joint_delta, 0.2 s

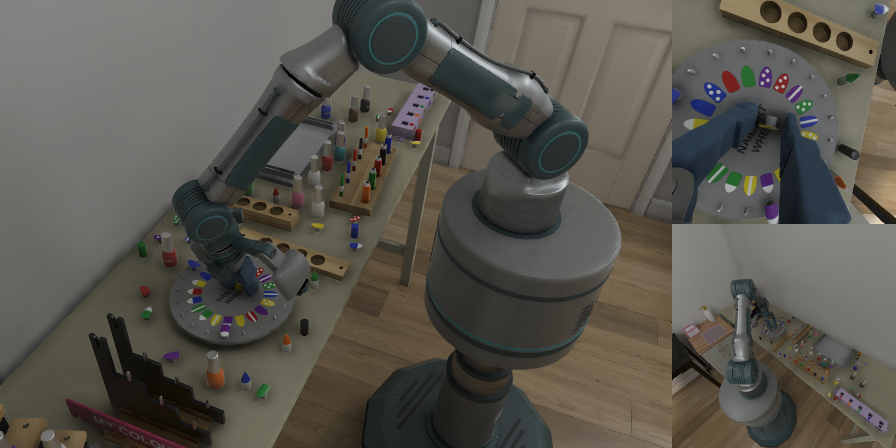R joints -59 50 91 -13 57 -36, 341 432 847, 0 -35 -93, -97 -23 8, 34. Torso joints 189. Base. Camera -248 969 1672, 46 -61 -64, -78 -63 5

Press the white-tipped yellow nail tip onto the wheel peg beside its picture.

R500501498501501500489
